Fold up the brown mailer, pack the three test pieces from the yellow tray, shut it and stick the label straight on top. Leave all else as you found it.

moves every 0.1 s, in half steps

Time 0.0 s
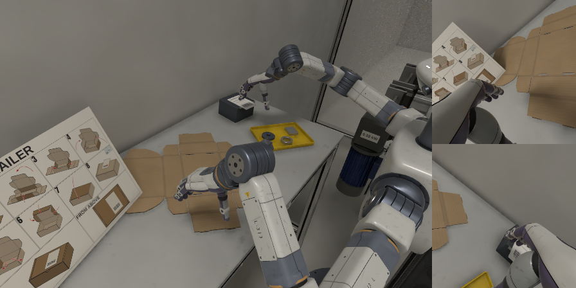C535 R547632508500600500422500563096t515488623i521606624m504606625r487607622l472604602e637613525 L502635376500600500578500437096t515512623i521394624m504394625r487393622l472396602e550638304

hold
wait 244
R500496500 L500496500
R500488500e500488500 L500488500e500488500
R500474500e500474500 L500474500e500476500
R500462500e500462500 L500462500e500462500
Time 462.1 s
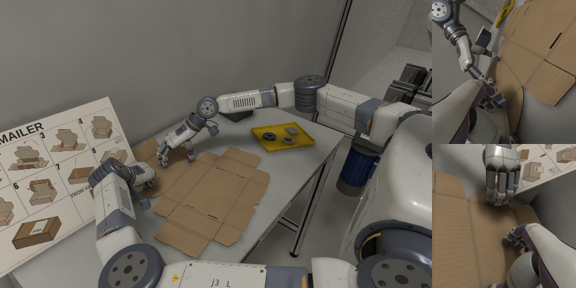C535 R478665453497600500407498464077t515502624i521592625m505596625r488592621l472593608e579598459 L454665417481593532441515421050t511488624i520428626m504417626r487415621l473412608e477611311

Rm501493501 L490524493505496494500t504494500i500505499m500502500r500501500
Rm500492501 L487524492506496491500t505478497i500513497m500507499r500503500l499504501
Rm500491500 L488524494506496491500t507463489i500521493m500512497r500505500l499505501
Rm499492500 L488524494508496491500t508458486i500520493m500513497r501507500l499506502
L488522494508494491500t508460485i500515494m500515496r501506500l499507502
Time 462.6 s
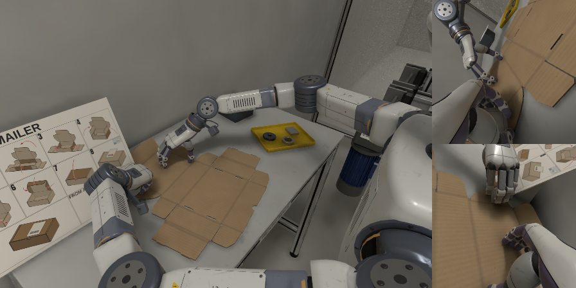C535 R478665453498600500407498463076t515502624i521592625m505593625r488592621l472593608e579598459 L453665415484592534443520420026t510477623i521451619m505420625r487413622l474408607e477613308

Rm499492501 L486522495508494491500t508462486i500507498m500517497r501506500l499508502
Lt509464487r500505500l499508502
Lt508469490i500498502m499515497r500504500
Lt508475492i500495502m499514497r500504500
Lt507481495i500493503m499513497r500503500
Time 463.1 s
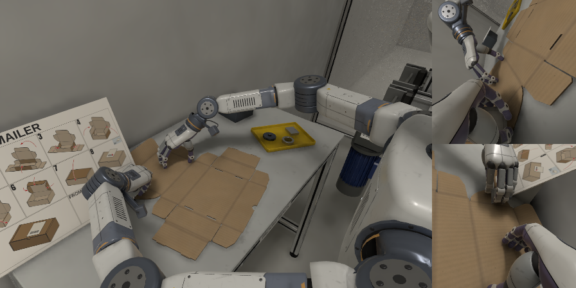C535 R478665452498600500407498463075t515502624i521592625m504592625r488592621l472593608e579598459 L453665414485592536444522420024t510475623i521452619m505418626r488409622l475406607e477615307

Rm500493500 L490522503501494494500t507486497i500493503m499512498r500502500l497508503
Lt506487498i500495503m499511498
Lt506488498r500502500
Lt507486497
Lt507482496i500500499m499512498
Lt507480496i500501500
R499514506t500502500i500497500r500497500l500498501 Lt507480495r500503500l498506502
R499496506t500506500m500497500 L491520502t507487498i500494502m499509498
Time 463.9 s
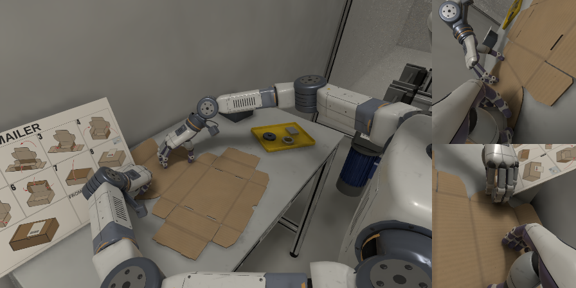C535 R478665453498600500407498463072t515503624i521590625m504590625r488591621l472592608e579598459 L453665415485592536444523420027t509475623i520448622m505419626r488409622l475406607e477615307

R499472506t500514500i500494500m500496500 L492516503t506502501i500480504m499503499r500505500l498507502
R496452505t499500500i500499500m500501500 L495514506t506513502i501471504m499498500r500506500
R494444502499502498500t500496500i500501500 L498510504t506516501i500476502m499496499l497507502
R482454509500516500500e496464501 L498510501t507516501i500485500r499505499l497507502e500500500
R463472518501534502500 L497508500t508515501l497506502
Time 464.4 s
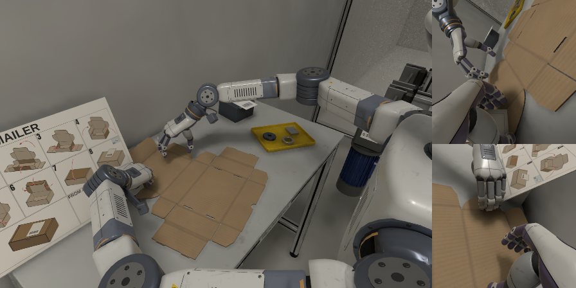C535 R477654454499600500405499470069t515505624i521589625m504589625r488590621l472591609e580592461 L453665416485592536445523420054t510485623i521417626m504415625r487415621l474412608e477614308

R450484523501544504500 L498508501496494501500t510514501l497505502
R448488524501548504500 L500508503490490503500t510512501l497504501
R448488527501550504500 L501508504486490505500t510511500m500501500r500499500l497503501
R448488527499552506500 L504508505486490508500
R448488527499552506500e451472469 L504508505486490508500
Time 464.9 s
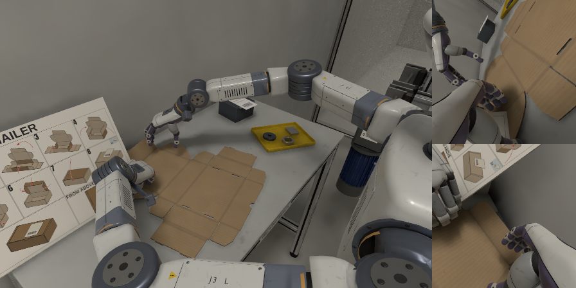C535 R464651461496600501401495512070t515505624i521589625m504589625r488590621l472591609e571586456 L453665417478594526450512414066t517497624i521416626m504416625r487416621l471416610e476609309

R448488527502552506500 L504506505486490508500t505502500l500499500
R449490526502550506500 L505502506486490508500t503500500l502498499
R451496525501546504500 L503500508486490508500t501497501l502498499
R462512519501532502500 L498504507490492507500t496494500l501498499
R477534512 L491508504t495493500
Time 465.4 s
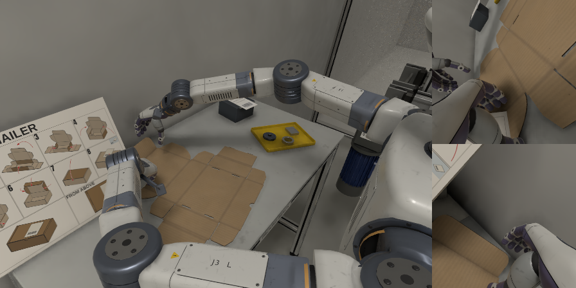C535 R453650466493600504411492546070t515505624i521589625m504589625r488590621l472591609e559583446 L453664418470594515456501410063t519494624i521416625m504416625r487415621l472413609e475602313

R488544507 L487512500t495495500
R494542505499500498500 L483514498
R497538502 L484512495i501500500
R498538501498500497500 L483514490
R498538501
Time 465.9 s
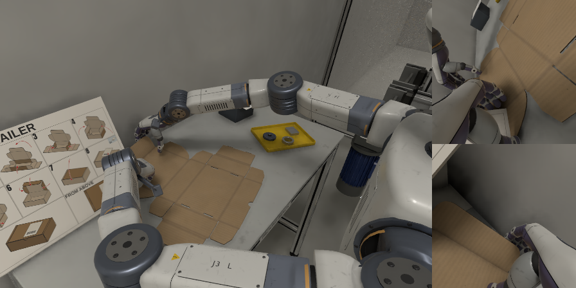C535 R452659467495600502411494546070t515505624i521589625m504589625r488590621l472591609e555591443 L451664418471594516456502410062t515491625i522411625m504416625r487415621l472413609e475603313

R496536501499500496500 Li499505500
R496526501 L492514496i499507500
Li499508500
hold
Li499509501
Li499510501
hold
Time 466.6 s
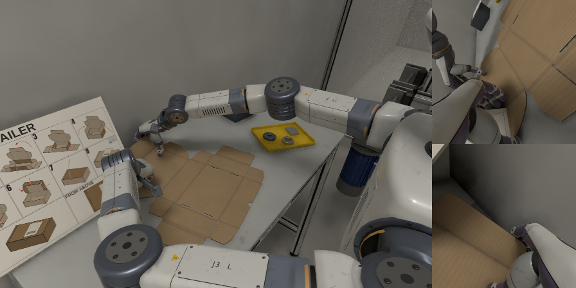C535 R452663467496600502411496546070t515505624i521589625m504589625r488590621l472591609e554594441 L451664418471594517456502410062t515491625i520413625m504416625r487415621l472413609e475603313

Li500511500
R496504501
R494504502 Li500511500
Li501511500
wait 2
Rt500502500i500498500m500498500r500497500l500498501 L492514493496500501500
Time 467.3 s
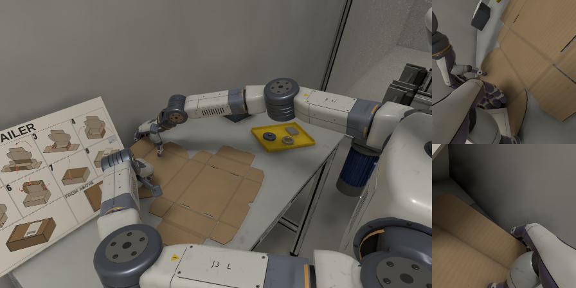C535 R452663467496600502411496546070t515505624i521589625m504589625r488590621l472591609e553594440 L451664418471594517456502410061t515491625i521415625m504416625r487415621l472413609e475603313

R499500498t500505500i500495500m500495500r500495500l500495501 Li501511500
R499500498498500501500m500495500r500495500
Rt500505500i500495500m500495500r500495500l500496500
R498500501t500504500i500495500m500495500r500495500l500496500
R500498500501500502500t500504500i500501500m500495500r500495500
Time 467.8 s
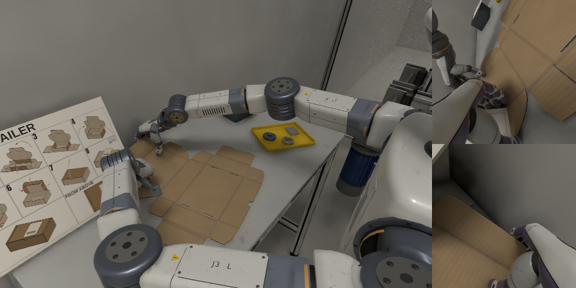C535 R452663467496600502411495546057t515511624i521583625m504583625r488582621l472584610e554594441 L451664418471594517456502410060t515491625i521416626m504416625r487415621l472413609e475603313

Rt500504500i500502500m500495500r500495500l500496500 Ll501501501
R500500500t500504500m500495500r500495500
Rt500504500m500495500r500495500l500497500
R499500498499500498500t500504500m500495500r500495500l500497500 Li501508499l500499500
R502502499t500504500m500495500r500495500l500497500 Li501507499l499498499
